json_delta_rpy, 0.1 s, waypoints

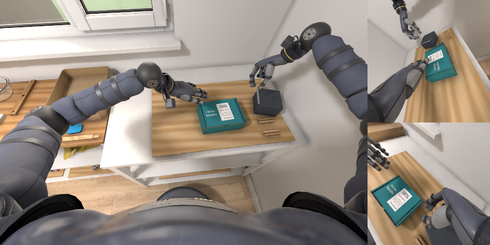R 567 -318 192, -42 14 -90, 81 49 -31, 16, tips 15 31 125, 24 62 126, 6 63 125, -10 40 66, -21 39 59. L 479 -7 161, 1 0 -100, -44 90 -1, 30, tips 56 -104 75, 27 -144 97, 4 -153 102, -17 -142 101, -40 -122 86. Base. Camera 118 -1 638, 51 0 -86, -1 -100 0

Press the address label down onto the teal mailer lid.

{"done": true}
